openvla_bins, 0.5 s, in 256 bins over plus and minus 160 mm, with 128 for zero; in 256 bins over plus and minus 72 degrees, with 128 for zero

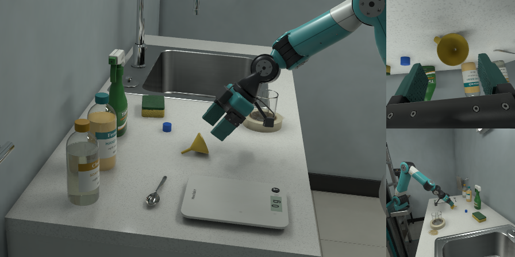R 54 -7 1394, -65 73 19, 22 43 -88, 78. Camera 647, 7 -91 -42

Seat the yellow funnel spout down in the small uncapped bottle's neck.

119 144 131 129 121 125 213
